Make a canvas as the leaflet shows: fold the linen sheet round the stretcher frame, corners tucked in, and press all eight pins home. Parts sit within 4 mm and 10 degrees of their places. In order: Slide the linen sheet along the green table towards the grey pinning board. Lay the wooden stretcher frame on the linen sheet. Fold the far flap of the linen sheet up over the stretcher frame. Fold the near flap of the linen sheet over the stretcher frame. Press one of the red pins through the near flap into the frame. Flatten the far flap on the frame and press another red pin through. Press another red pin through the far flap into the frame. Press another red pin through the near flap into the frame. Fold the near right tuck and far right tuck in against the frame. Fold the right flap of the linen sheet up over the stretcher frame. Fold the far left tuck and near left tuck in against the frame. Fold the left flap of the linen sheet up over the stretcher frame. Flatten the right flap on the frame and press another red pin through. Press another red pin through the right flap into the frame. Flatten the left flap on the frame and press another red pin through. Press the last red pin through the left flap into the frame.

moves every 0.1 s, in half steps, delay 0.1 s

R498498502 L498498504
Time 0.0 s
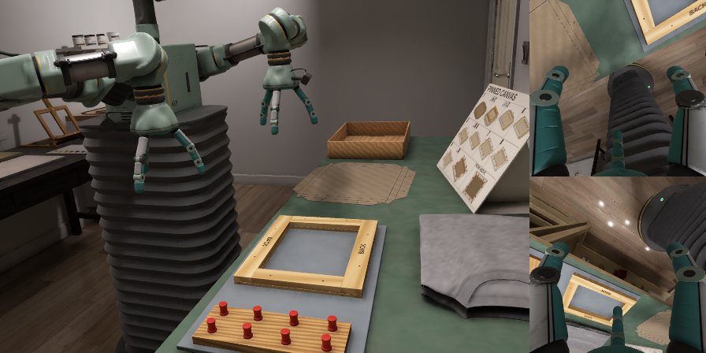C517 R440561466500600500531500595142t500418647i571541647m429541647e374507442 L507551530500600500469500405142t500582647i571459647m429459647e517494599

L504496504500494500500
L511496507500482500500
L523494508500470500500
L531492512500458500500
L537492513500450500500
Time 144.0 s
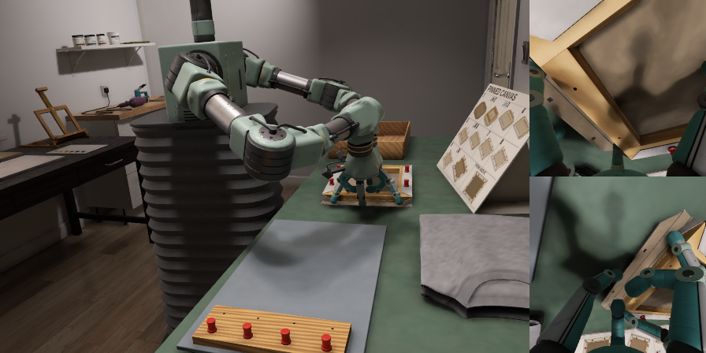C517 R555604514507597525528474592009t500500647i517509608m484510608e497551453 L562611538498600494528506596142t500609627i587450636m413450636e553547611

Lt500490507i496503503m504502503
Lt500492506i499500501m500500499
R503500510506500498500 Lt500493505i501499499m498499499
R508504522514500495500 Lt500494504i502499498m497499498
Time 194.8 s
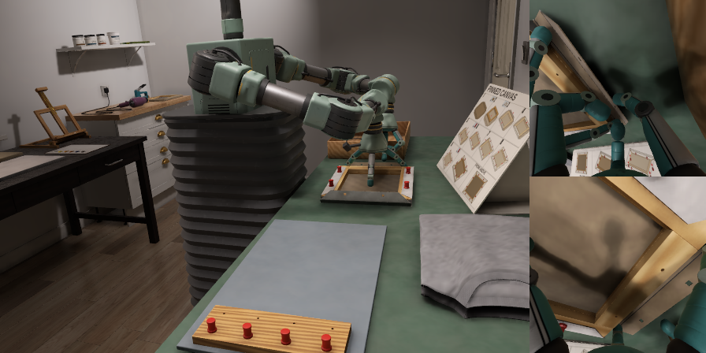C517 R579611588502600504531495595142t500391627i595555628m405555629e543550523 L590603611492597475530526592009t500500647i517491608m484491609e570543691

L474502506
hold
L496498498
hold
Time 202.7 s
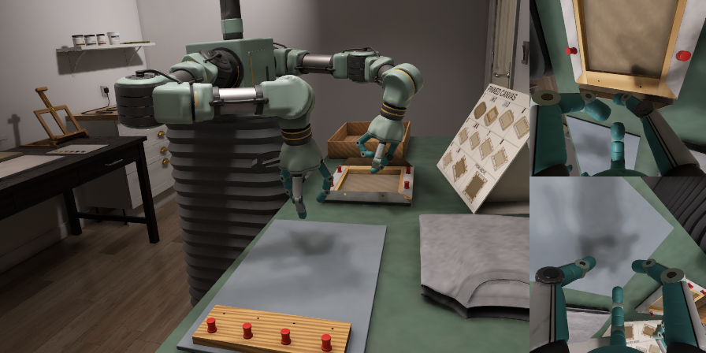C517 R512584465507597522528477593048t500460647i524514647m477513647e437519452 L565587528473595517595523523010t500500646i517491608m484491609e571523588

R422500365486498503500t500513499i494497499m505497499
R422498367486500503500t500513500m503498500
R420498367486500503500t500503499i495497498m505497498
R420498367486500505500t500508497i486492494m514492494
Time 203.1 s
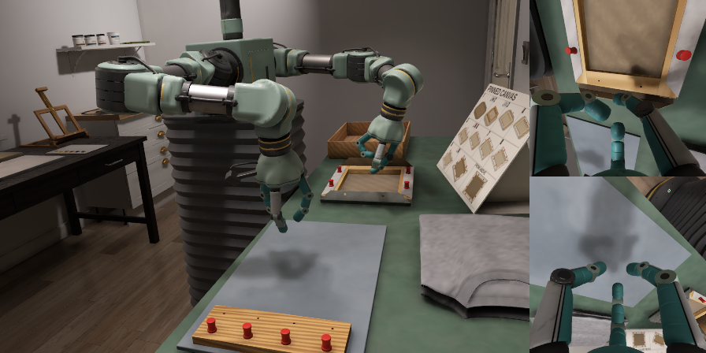C517 R501585444506599515528484595030t500474647i519511646m482510646e430513454 L565587528473595517595523523010t500500646i517491608m484491609e571523588

R420500367488498505500t500503500i500499500m501500500
R422500367488498505500t500510497i492495496m508495496
R422500367488498505500t500499502i506504503m493504503
R422498367486498505500t500500501
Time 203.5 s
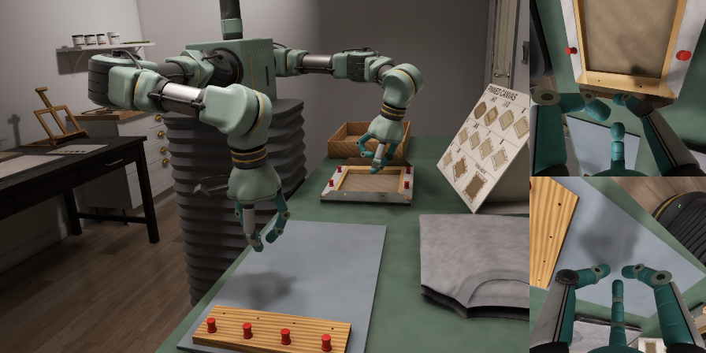C517 R490585425504599511527489596015t500481645i512507643m489507643e428511455 L565587528473595517595523523010t500500646i517491608m484491609e571523588

R420498367486498505500t500498502
R423500369486498505500
R425514377488500503500
R434530390488500503500i501500500
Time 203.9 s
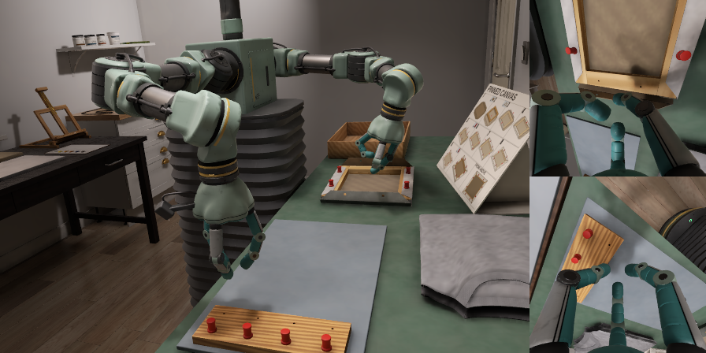C517 R478585404501600504526495596026t500479647i518511646m482510646e430512454 L565587528473595517595523523010t500500646i517491608m484491609e571523588

R452548423
R471558456
R487546483
hold
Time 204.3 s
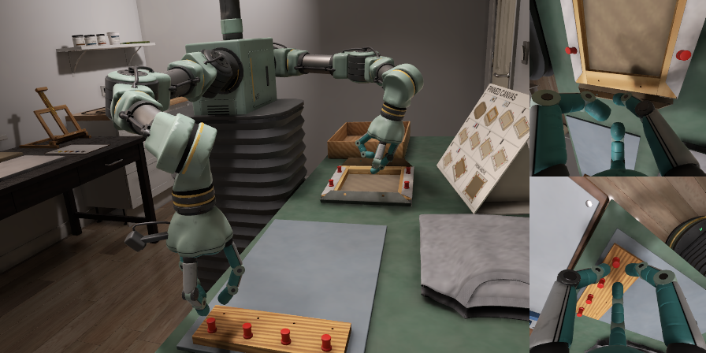C517 R471594391500600501527499596026t500479647i518511646m482510646e436519452 L565587528473595517595523523010t500500646i517491608m484491609e571523588

hold
hold
hold
hold
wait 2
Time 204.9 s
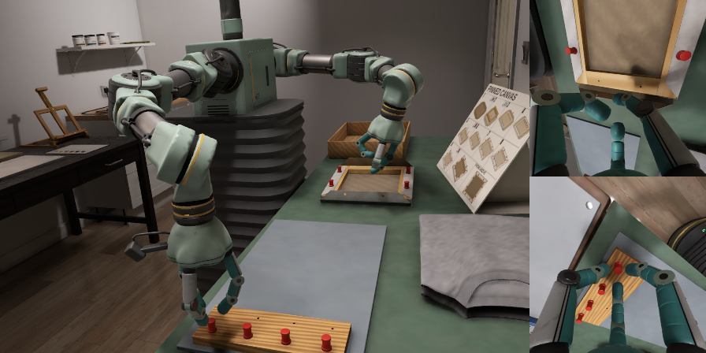C517 R471595391500600500527500596026t500479647i518511646m482510646e437520452 L565587528473595517595523523010t500500646i517491608m484491609e571523588

hold
R501494508 L497498508
hold
R501494508
L498498506
hold
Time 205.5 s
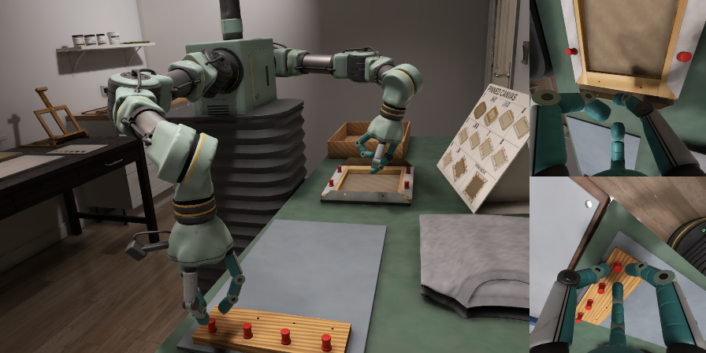C517 R471595391500600500527500596026t500479647i518511646m482510646e436520452 L565587529473595517595523523010t500500646i517491608m484491609e572523589

hold
L498496504
Lt500505502i501499505m499499505
Lt500526508i510494523m490494523
Lt500555507i531482537m468482537
Lt500564501i546474532m454473532
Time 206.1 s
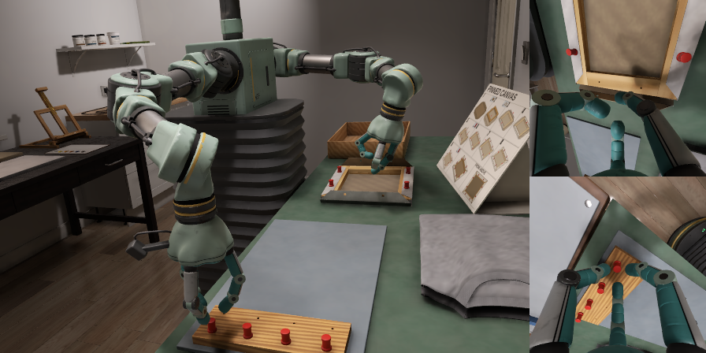C517 R471595392500600500527500596026t500479647i518511646m482510646e436520452 L565587529473595517595523523018t500508650i519489616m482490617e572523589

Lt500553493i540477515m459476515
Lt500531492i525485502m474485501
Li512493498m488493498
hold
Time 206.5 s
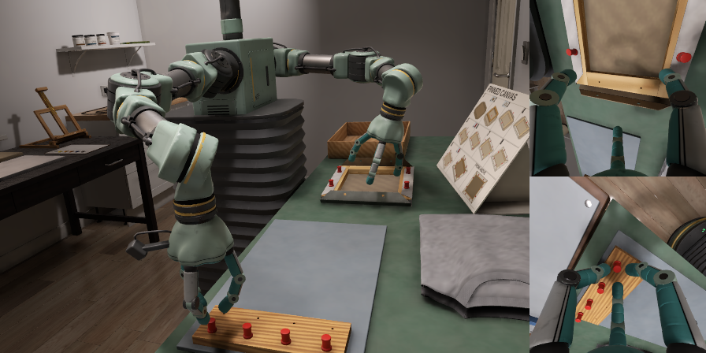C517 R471595392500600500527500596026t500479647i518511646m482510646e436520452 L565587529473595517595523523136t500577649i565463648m434462648e572523589

Lt500501499i501499499m499500499
R498506504 Lt500490500i492505500m509505500
R500518504t500501500 Lt500487500i489506500m510506500
R500530504t500509500i492496500m508496500 Lt500489500i490506500m510506500
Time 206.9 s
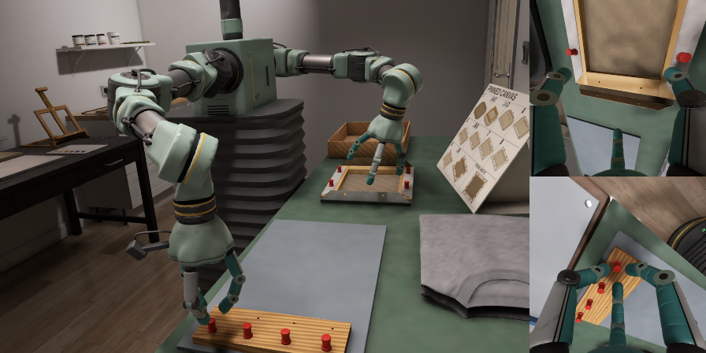C517 R471595392500600500527500596026t500479647i518511646m482510646e436520452 L565587529473595517595523523135t500576647i565462647m435462647e572523589

R500532504t500502499i497498499m503499499 Lt500493500i491505500m509505500
R498526504t500508496i490494495m510494495 Lt500495500i490506500m510505500
Rt500505500i496497500m504497500 Lt500495500i490506500m510505500
Rt500502501i499499501m501499501 Lt500494500i491505500m509505500
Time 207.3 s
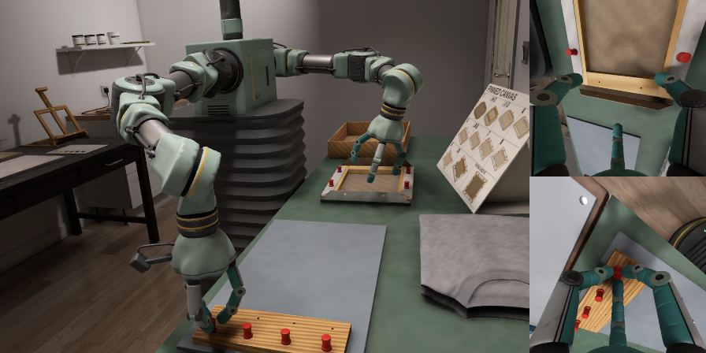C517 R472600392500600500527500596011t500486645i511507644m489507644e438522452 L565587529473595517595523523109t500565647i553470647m447469647e572523589

R498500504t500498501i501500501m498501501 Lt500493500i496502500m503502500
Rt500504496i492495494m508496494 Lt500492500i497502500m503502500
Rt500511493i485491490m515491490 Lt500500499m501501500
Ri486492491m514492491 Lt500499500i491505500m509505500
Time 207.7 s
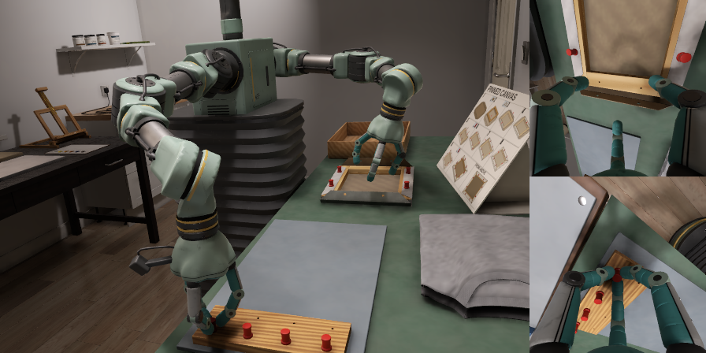C517 R471601392500600500527500596009t500487645i510506644m490506644e438522452 L565587529473595517595523523094t500556647i547473647m453472647e572523589

Lt500499500i499500500m501501500
Lt500497500i499501500m502501500
Rt500510495 Lt500496500i504498500m497499500
Rt500511494i486493491
R498484504i486492491m514492491 L498506504
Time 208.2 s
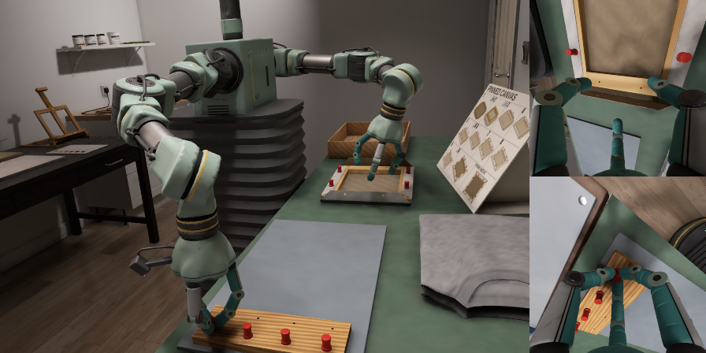C517 R471601392500600500527500596007t500487644i510505644m490505644e438522452 L565587529473595517595523523088t500555647i544475647m456474647e572523589

R498466504 L498520504
R505442516500498500500t500511494i485492491m515492491 L496538504
R517424535500496500500 L496552504
R537426566500492500500 L496560504
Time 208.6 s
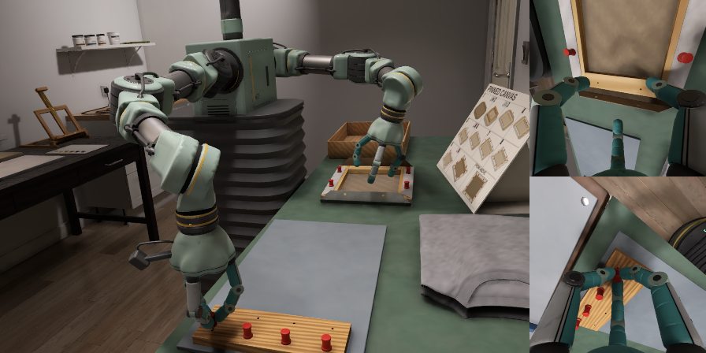C517 R472598392500600500526500596007t500488644i510505644m490505644e437521452 L565589529473595517595523523090t500553647i546474647m454474647e572524589

R555444598500488500500 L498562504
R569464621500484500500 L498556504
R576478635500482500500e474478508 L498546502i499500500m501500500
R578482639500482500500e484494503 L496532502498500500500t500498500i497501500m503501500
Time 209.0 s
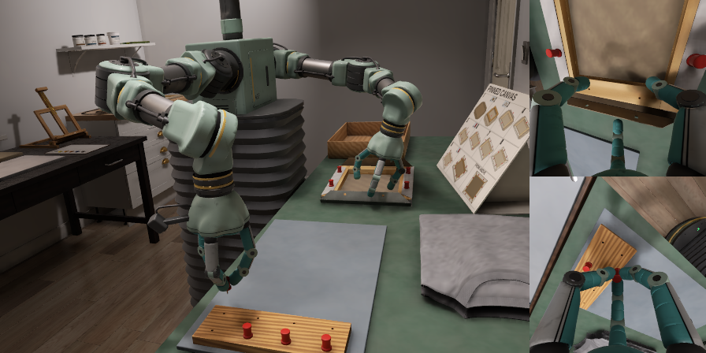C517 R479588403500600500521500598007t500488644i510505644m490505644e431513454 L565599529473595517595523523090t500553647i546474647m454474647e570530588

R580482639500482500500 L498518498496500500500t500492499i489506499m511506499
R578484639502480500500 Lt500496500i496502500m504502500
R578486641502478500500 L502502502496500500500t500499500i499501500
R576490641502476500500 L506500504494500502500t500494499i494504499m506504499
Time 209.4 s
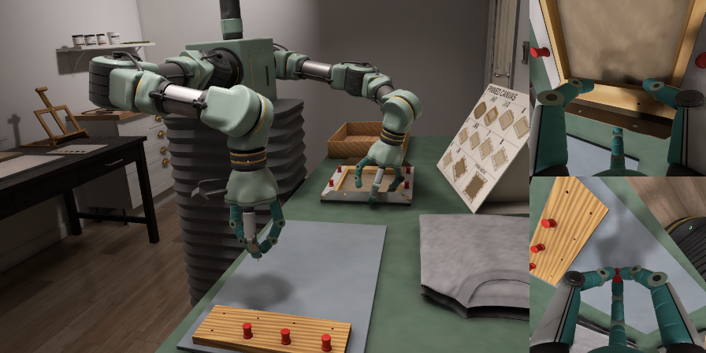C517 R491586424500600499512501599007t500488644i510505644m490505644e429512454 L565603528473595516594523523076t500548647i539477646m461477647e569533588

R574492641500474500500 L508498505490500503500t500486498i485509497m516509497
R572494641500474500500 L509496507486500505500t500485498i482510496m518510496
R570496643500472500500 L509496507482500505500t500485497i483510495m518512495
R570498643502470498500 L509496509480500505500t500499501i507496503m494499502
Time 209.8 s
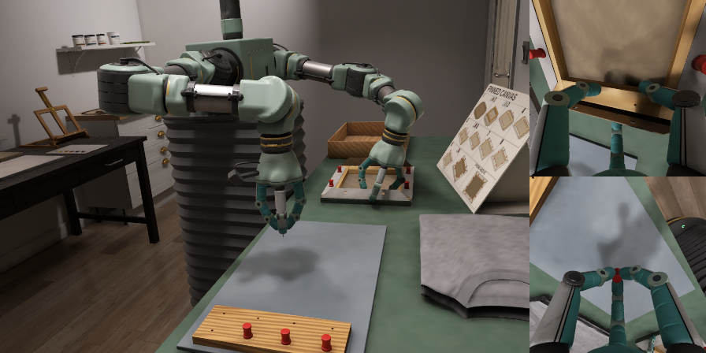C517 R503585445499600499499501600007t500488644i510505644m490505644e433515453 L566603529471595512594526522056t500540646i528484644m471481645e571534590

R570500643502468498500 L509496507478500506500t500501502i509495504m491498503
R570500643502468498500 L511496509480500505500m489497503
R570500643500468500500 L511498509480500507500i501499501m495500501
R570502643500468500500 L511498509482500505500t500497499i496502499m504503499
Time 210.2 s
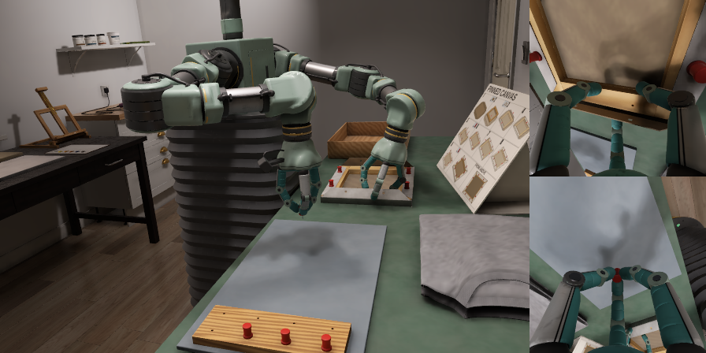C517 R514585467500600500483500598007t500488644i510505644m490505644e445524450 L567603529468595502593531519060t500538647i531482647m466479647e575536597

R568502644500468500500i486491490 L511498509482500505500t500491497i489507496m514508496
R568500644500468500500 L509498507484500505500t500487496i484509494m520511494
R568500644500470500500 L509498507484500505500t500484495i482511492m522513491
R568500644500470500500 L509498507486500505500t500494498i494504498m510507496
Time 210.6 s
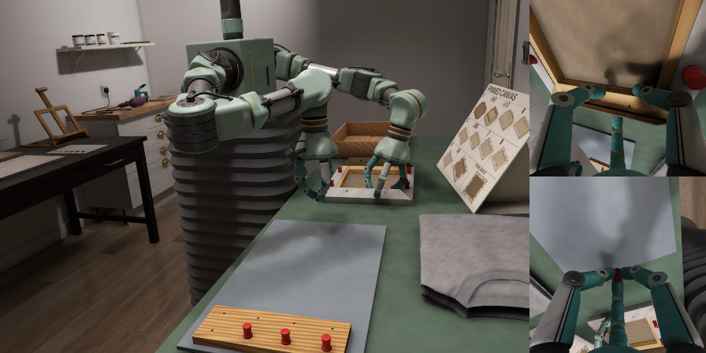C517 R525586488500600500466500594007t500487644i510505644m491505644e466534451 L569603530465594494592535516042t500531645i522488644m473483645e577539603

R568500644502470500500 L509500507486500505500t500502501i505497503m502503500
R568500644502468500500 L508500505488500505500t500506502i511494505m495499502
R570500643502468500500e658514573 L510500505488500503500
R568508638500470500500e648508580 L509502507488500503500i504497501
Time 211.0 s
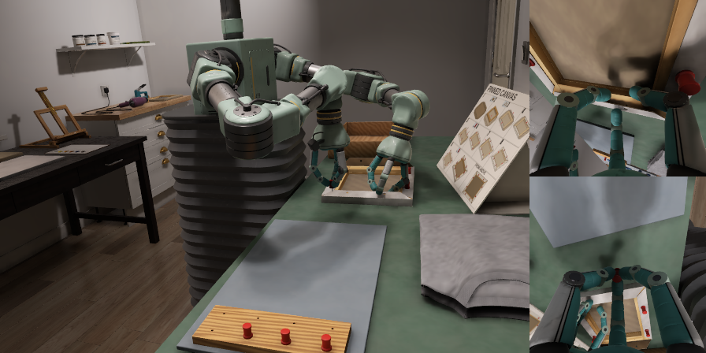C517 R535586510500600500451500587007t500487644i510505644m491505644e491541458 L571603530463592487591539513035t500529645i519489643m479486644e578541607

R561520630500472500500e632502583 L507506510488500503500i501499500
R547538601500478500500e593508566 L505506510494500502500
R531552566 L503508508504500500500t500497500i496502500m504504500
R512550531 L500510506518500495500
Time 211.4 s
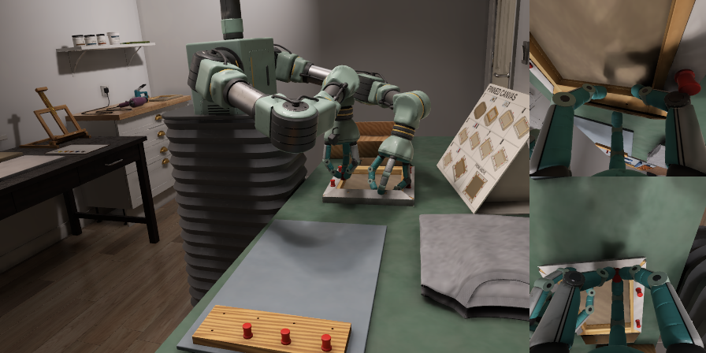C517 R545589530499600500438500579007t500487644i510505644m491505644e512542470 L572603531462590481591541511043t500531645i523487644m474484645e579543610

R503534512500498498500 L500512504531498492500i497502500
L498510504531498492500
Lt500496499i496502499m505504499
Lt500495499i495503499m505506499
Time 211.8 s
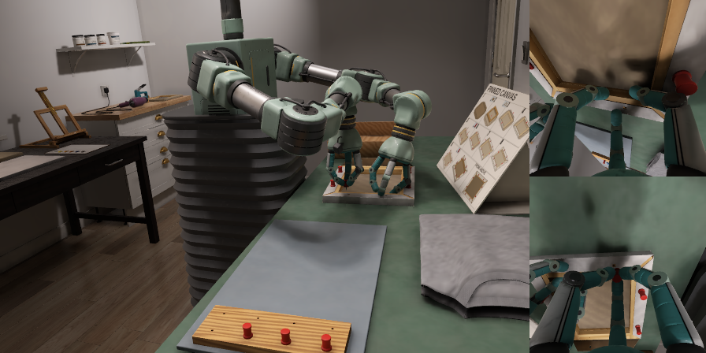C517 R547596534500600500436500577007t500487644i510505644m491505644e514545473 L572604531465593492592536515035t500527645i519489644m478484644e577539603

L499508508t500495499i495503498m506507499
Lt500495499i495503498m507507499
Lt500495499i495503498m509509498
Lt500495498i494503498m511510497
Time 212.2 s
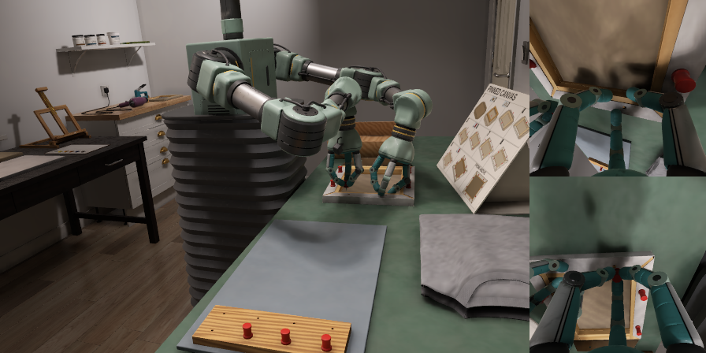C517 R547596534500600500436500577007t500487644i510505644m491505644e514545473 L572603531466594494592535516027t500522644i514492643m479484644e577538602

Lt500494498i494503498m512510496
Lt500494498i495503498m510510496
Lt500499500i502499502m505507499
Lt500502501i506497503m502505500
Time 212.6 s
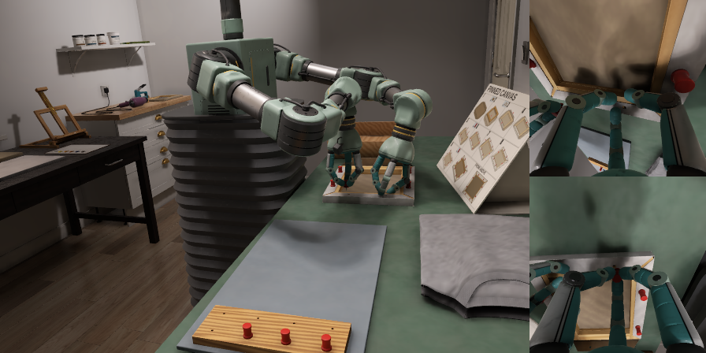C517 R547596534500600500436500577007t500487644i510505644m491505644e514545473 L572603531465594494592535517018t500519643i508495641m482486644e577538602

hold
hold
R500498500
hold
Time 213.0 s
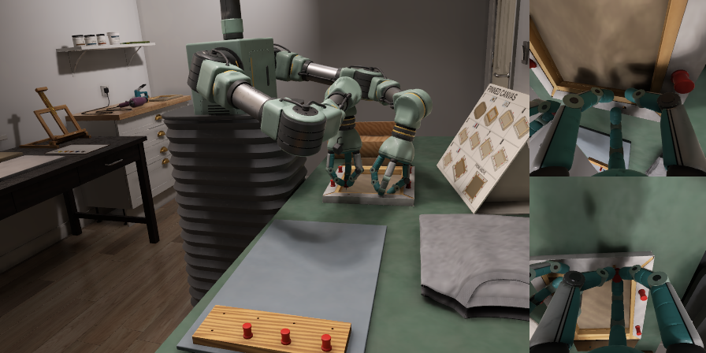C517 R547596534500600500436500577007t500487644i510505644m491505644e514545473 L572603531466594495592535517023t500520644i513492643m482486644e577538602

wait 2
R506506504
R510514503
R510518503
R506516504
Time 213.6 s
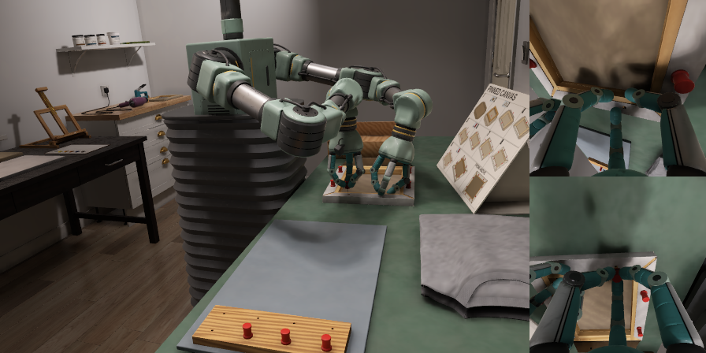C517 R548597533500600500436500577007t500487644i510505644m491505644e514545473 L572603531466594495592535517023t500520644i513492643m482486644e577538602

R502512502
R500510502
R498510502
R498510502
